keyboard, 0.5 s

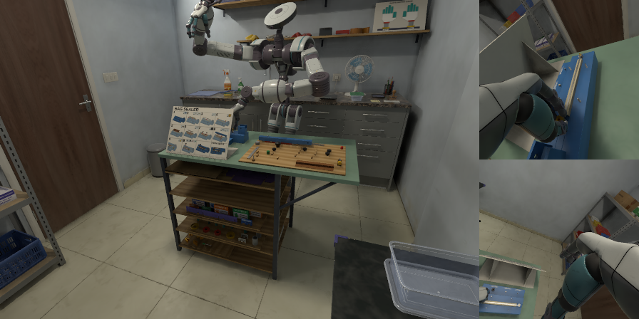R -243 -100 1715, 0 100 0, -63 0 -78, 119, tips 21 -14 152, 30 130 154, 6 130 155. L -67 482 1605, 1 100 -2, 96 0 28, 8, tips 24 -43 153, 34 -72 154, 9 -73 154. Base. Camera 1395, -2 41 91, 100 4 0

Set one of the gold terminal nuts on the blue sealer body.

L> a1 s1 e32 x8 thumb -2 1 0
